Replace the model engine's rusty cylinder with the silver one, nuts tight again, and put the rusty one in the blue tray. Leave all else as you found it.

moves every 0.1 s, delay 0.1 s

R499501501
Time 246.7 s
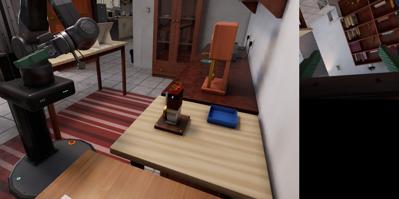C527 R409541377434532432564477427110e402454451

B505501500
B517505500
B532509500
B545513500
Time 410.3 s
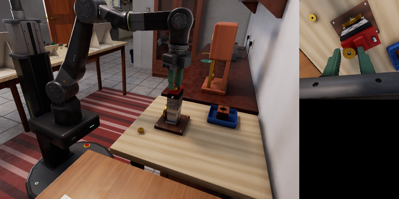C527 R527570411500600500573500568031e444507452

hold
hold
hold
hold
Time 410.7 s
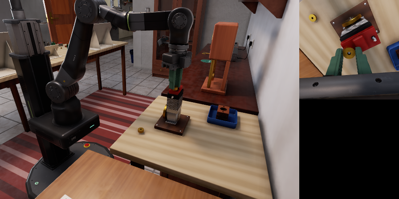C527 R527569411500600500574500568023e444507452

R499500501500512499500
R499501501500534499500
R499501500500550500500
R499501500500555500500
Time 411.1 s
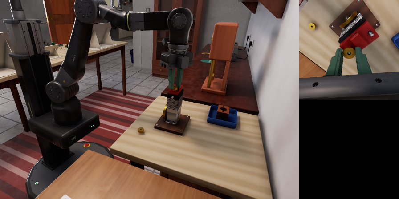C527 R527569411500600500591500540023e444506453

R499500500500555500500
R499501500500555500500
R499501500500556500500
R498501500500556500500
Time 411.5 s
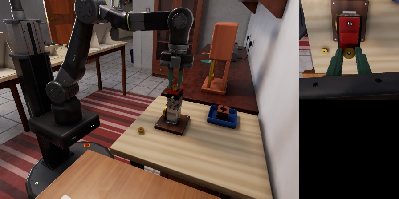C527 R527569411500600500592500461023e444507453

R498501500500556500500
R498501500500556500500
R498500501500556500500
R498501501500556500500
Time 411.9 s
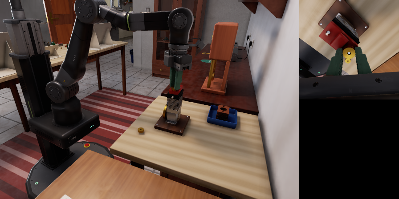C527 R527570411500600500533500406023e444507453

R498501501500555500500
R498501501500555500500
R498501501500556500500
R498501501500556500500
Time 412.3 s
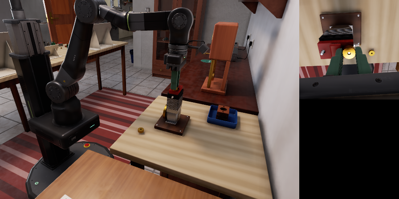C527 R527570411500600500454500411023e444507453

R498500501500556500500
R498501501500556500500
R498501501500551500500
R498500501500542500500
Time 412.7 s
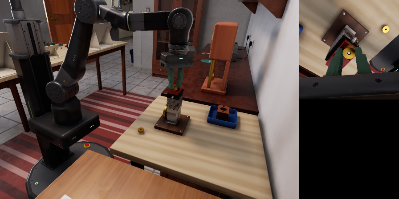C527 R527570411500600500404500473023e444506453

R498500501500536500500
R499501501500535500500
R499501500500535500500
R498501500500534500500
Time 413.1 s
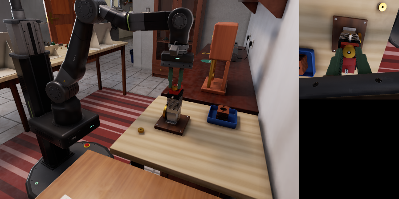C527 R527570412500600500404500527023e444507453

R498500500500526499500
R498500500500513500500
hold
hold
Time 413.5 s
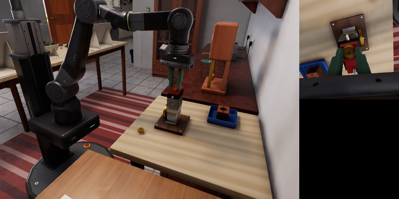C527 R527570412500600500415500553021e444506453

R498500500500509500500
R498500500500518500500
R498500500500521500500
R498500500500520500500
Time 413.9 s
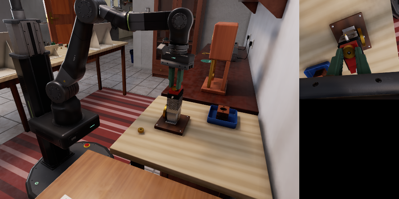C527 R527570412500600500425500566022e444506453

R498500500500514500500
hold
hold
R498500500500501500515
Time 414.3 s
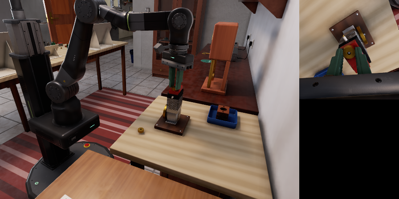C527 R527570411500600499435500576022e444506453

R498500500500501500513
hold
hold
hold
hold
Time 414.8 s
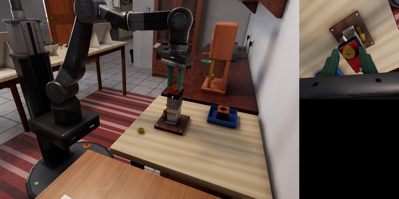C527 R526569411500600500435500576035e444506453

hold
R499501501
hold
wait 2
R499493500500499500500
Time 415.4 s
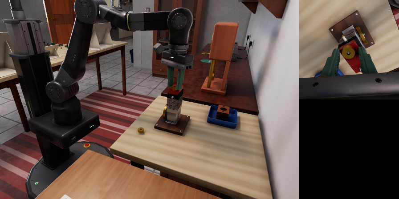C527 R526570412500600500436500577035e444506453

R497485499500496500500
R487483495500484500500
R475486491500470500503
R464496488500461500500
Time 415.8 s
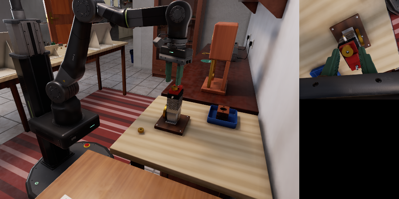C527 R523564410500600499424500565035e442506453

R459508486500456500505
R460520485500454500500
R464529487500453500506
R470536490500453501500
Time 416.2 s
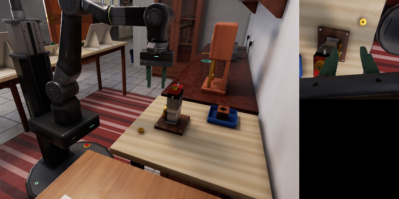C527 R507569405501600500400501506042e430500453

R475540492500453501500
R481543494500453500500
R486544495500455500500
R491541497499460500500
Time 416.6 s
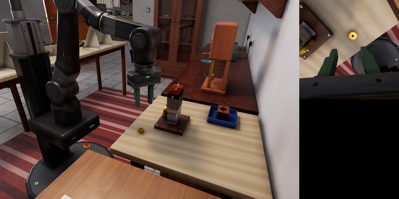C527 R497586402500600500420501441042e425499452

R495535499499466500500
R497525500500475500500
R499517500500484500500
R499508500500492500500
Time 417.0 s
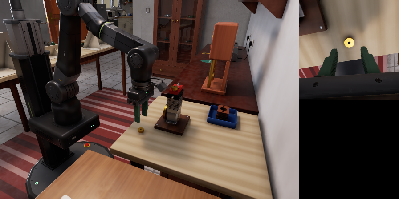C527 R495599401500600500453500412042e429500450

R499503500
hold
hold
R499509501500500500495
R499519501500500500494
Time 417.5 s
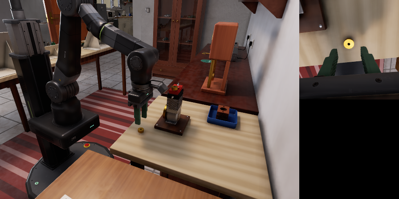C527 R495601401500600500457500410042e430500450

R499525501
R499524501
R499519500499500499500
R499514500
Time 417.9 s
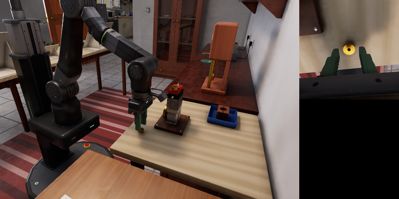C527 R495609401500600500457500410036e433502448

hold
R500502501
hold
R499501500500500500493
